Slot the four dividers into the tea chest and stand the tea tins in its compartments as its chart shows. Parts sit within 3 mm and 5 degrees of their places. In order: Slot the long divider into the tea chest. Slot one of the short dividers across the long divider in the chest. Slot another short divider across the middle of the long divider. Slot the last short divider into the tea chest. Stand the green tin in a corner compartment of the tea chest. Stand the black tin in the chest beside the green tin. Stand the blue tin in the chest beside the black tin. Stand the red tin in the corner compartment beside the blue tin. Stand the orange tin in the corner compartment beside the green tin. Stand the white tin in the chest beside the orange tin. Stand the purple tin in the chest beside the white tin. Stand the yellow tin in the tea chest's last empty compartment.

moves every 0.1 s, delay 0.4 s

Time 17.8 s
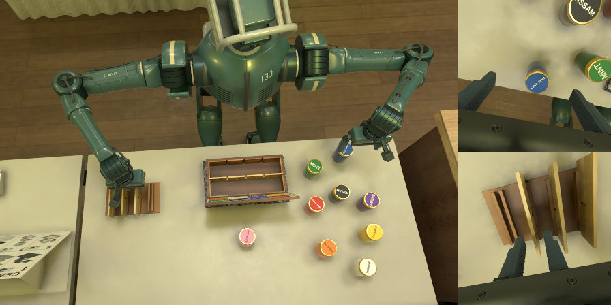C569 R415780323500600500400500495023e376721387 L601758349500600500400500495110e643721408

R500500500500500500478
hold
hold
hold
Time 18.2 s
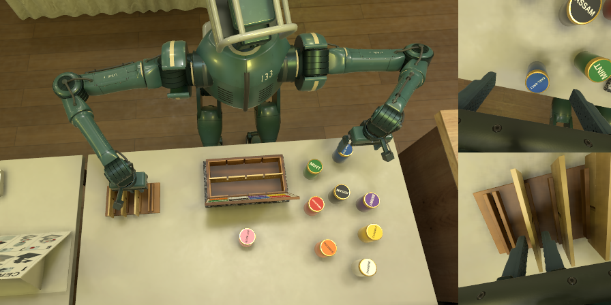C569 R415786322499600500400499495022e376722386 L601758349500600500400500495110e643721408

hold
hold
hold
hold
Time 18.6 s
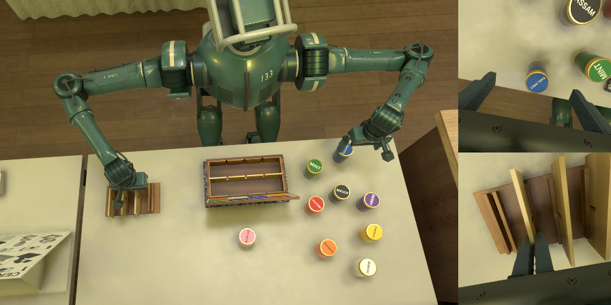C569 R415786322499600500400499495005e376722386 L601758349500600500400500495110e643721408

R500484500
R501468500
R503457500
R506451500500500500500
R511450502499500500500
R517452503
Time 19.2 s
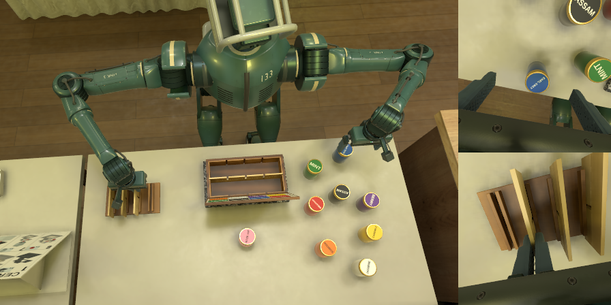C569 R415781322500600500400499495004e376722386 L601758349500600500400500495110e643721408

R526457504
R534464505500500500500e510477482
R541473506e513474480
R546481508e515474479
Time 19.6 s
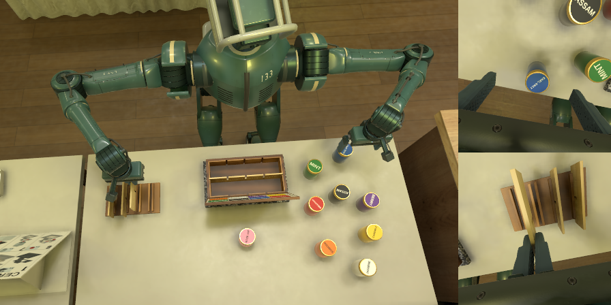C569 R419760323500600499400500495004e377718385 L601758349500600500400500495110e643721408

R550489508499500499500e518476477
R551495508e521477476
R552499508e525477474
R552500508499500499500e528478474
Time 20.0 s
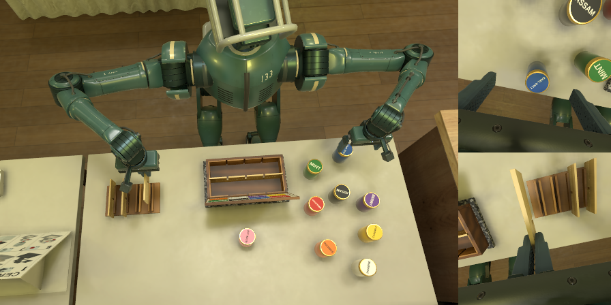C569 R435745325499600498400499495004e381709377 L601758349500600500400500495110e643721408

R551501508e532479474
R551501508e535480474
R552500508499500499500e539481475
R552500508e542482478
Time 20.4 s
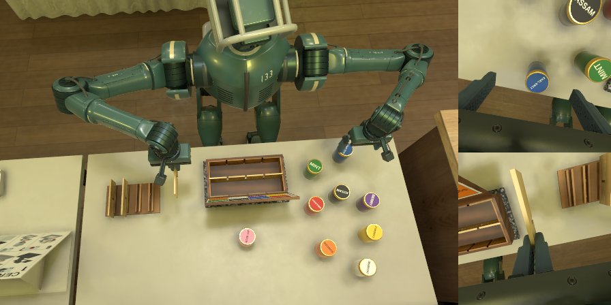C569 R458743328499600497400499495004e391697366 L601758349500600500400500495110e643721408

R552500507e545484480
R552501507499499499500e547486482
R552504508e548489485
R551507508499500499500e549492487
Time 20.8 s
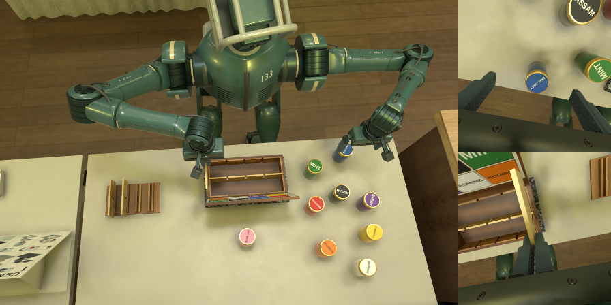C569 R481743332499600496400499495004e406688354 L601758349500600500400500495110e643721408

R549512507e549497489
R547519507499500499500e547501490
R538530506e541508490
R527538504e532512490
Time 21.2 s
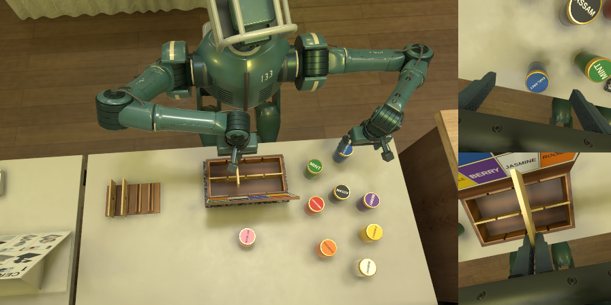C569 R504744335500600495400499495004e427681346 L601758349500600500400500495110e643721408

R515535501
R506527500
R501516500
R499507500
